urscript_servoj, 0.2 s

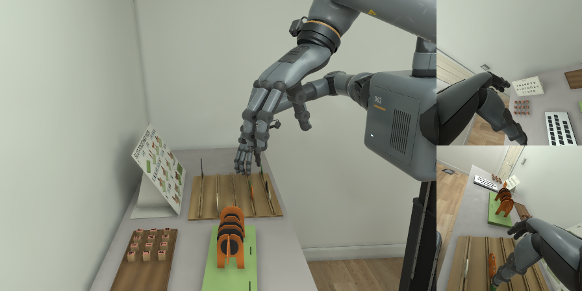R joints -20 85 5 116 112 -50 -43, 440 -369 157, -4 10 -99, 64 77 5, 90, tips 17 -7 124, 28 100 125, 6 100 124, -17 100 121. L joints 99 96 -66 95 -95 91 -134, 539 332 533, 0 0 -100, -91 -42 0, 96, tips 17 13 122, 29 -106 123, 6 -107 125, -18 -107 121. Torso joints 771. Base. Camera 686 844 701, -9 -94 -34, -99 11 -4
servoj([-0.3408, 1.4906, 0.0905, 2.0174, 1.9501, -0.8646, -0.7468]) # right
rq_move(16) # right
set_thumb([0.017, -0.007, 0.124]) # right
set_index([0.028, 0.100, 0.125]) # right
set_middle([0.006, 0.100, 0.124]) # right
set_ring([-0.017, 0.100, 0.121]) # right
servoj([1.7334, 1.6694, -1.1524, 1.6602, -1.6541, 1.5916, -2.3461]) # left
rq_move(0) # left
set_thumb([0.017, 0.013, 0.122]) # left
set_index([0.029, -0.106, 0.123]) # left
set_middle([0.006, -0.107, 0.125]) # left
set_ring([-0.018, -0.107, 0.121]) # left
set_torso([0.771])
set_base([0.000, 0.000, 0.0000])

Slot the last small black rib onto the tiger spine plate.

servoj([-0.4392, 1.4472, 0.1972, 1.9802, 2.0060, -0.9933, -0.9906]) # right
set_index([0.029, 0.101, 0.125]) # right
set_middle([0.006, 0.100, 0.125]) # right
set_ring([-0.018, 0.100, 0.121]) # right
servoj([1.7341, 1.6692, -1.1521, 1.6613, -1.6550, 1.5925, -2.3451]) # left
